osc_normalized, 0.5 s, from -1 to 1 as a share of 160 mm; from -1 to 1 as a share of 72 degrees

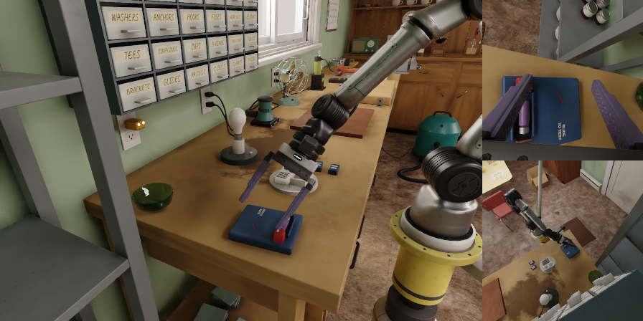R 376 -84 83, 65 13 -75, 62 -66 43, 80. Camera 545 374 429, -24 -87 -43, -96 28 -3

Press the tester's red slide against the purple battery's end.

[-0.046, -0.059, -0.072, -0.004, -0.002, -0.003, -0.99]
